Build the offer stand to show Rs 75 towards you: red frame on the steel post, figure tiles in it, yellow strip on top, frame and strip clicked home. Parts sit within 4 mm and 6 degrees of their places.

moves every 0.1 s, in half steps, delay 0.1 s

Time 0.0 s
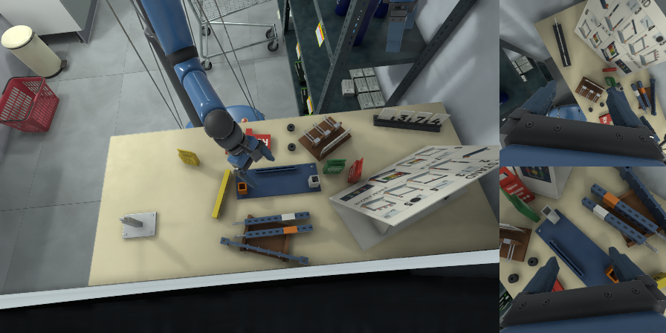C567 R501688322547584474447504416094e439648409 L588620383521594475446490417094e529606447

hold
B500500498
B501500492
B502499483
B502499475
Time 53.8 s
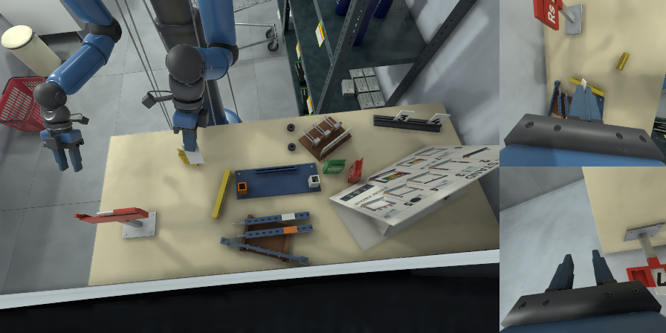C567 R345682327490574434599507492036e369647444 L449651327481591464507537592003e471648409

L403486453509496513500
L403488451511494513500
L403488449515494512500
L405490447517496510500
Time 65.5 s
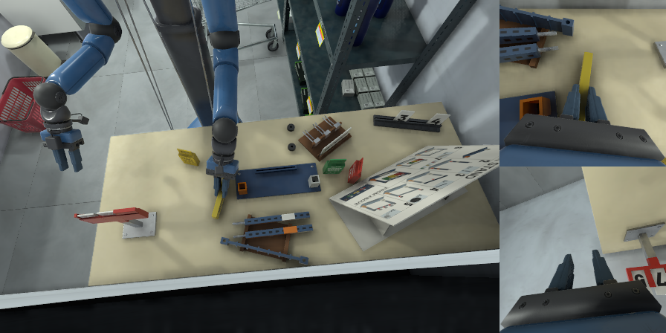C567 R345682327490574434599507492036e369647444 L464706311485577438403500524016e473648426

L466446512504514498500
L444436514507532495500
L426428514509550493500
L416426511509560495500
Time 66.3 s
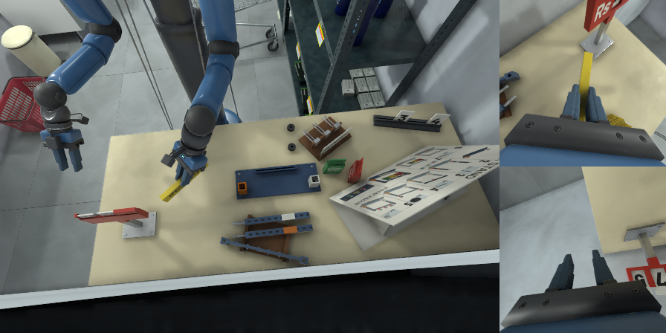C567 R345682327490574434599507492036e369647444 L436678314456583465438500578016e473648414

L412434476499566510500
L413436468497560512500
L418440460495550511500
L421444453495532507500
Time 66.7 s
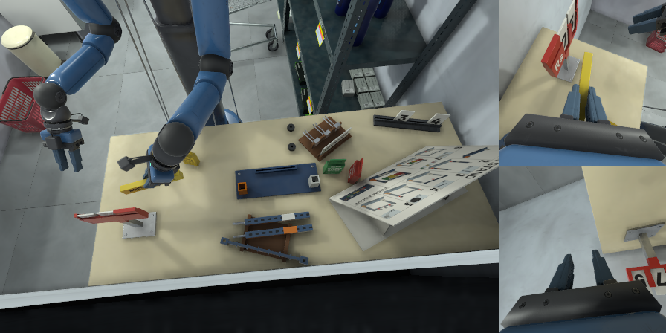C567 R345682327490574434599507492036e369647444 L417664308439578489480498598016e468644392

L424448445498514504500
L427454437498506502500
L433462434
L446480442
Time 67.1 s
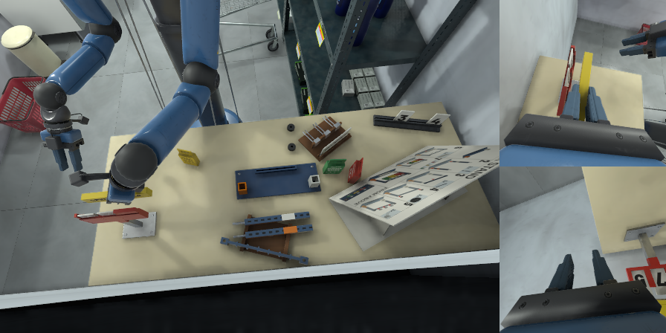C567 R345682327490574434599507492036e369647444 L400654295436577495492499600016e460635373

L463498454
L481510474
L495514489
hold
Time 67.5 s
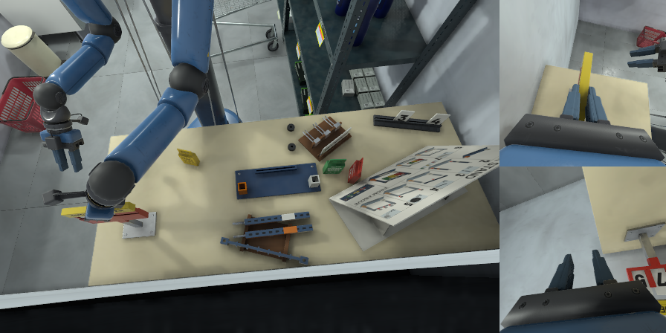C567 R345682327490574434599507492036e369647444 L393654287436577495492500600016e455628364

hold
hold
hold
L498504500502498500500
L498508502502498498500
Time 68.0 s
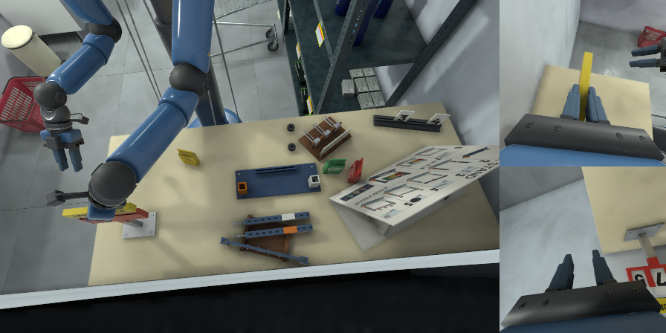C567 R345682327490574434599507492036e369647444 L393654287436577495491500600016e455628364

L498510502
L500510502
L500510502
L500510500
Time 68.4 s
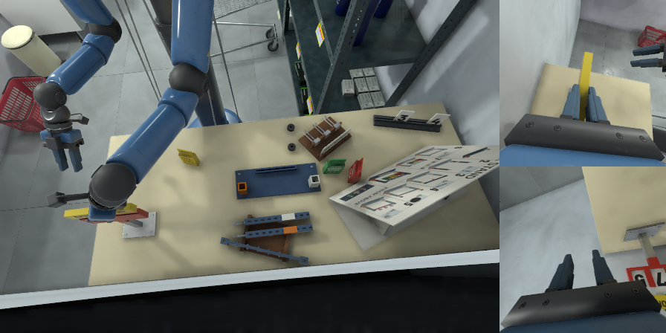C567 R345682327490574434599507492036e369647444 L393657287436577495491499600016e455628364

L500514500
L500514500502500498500
L498516500
L498520500502500496500
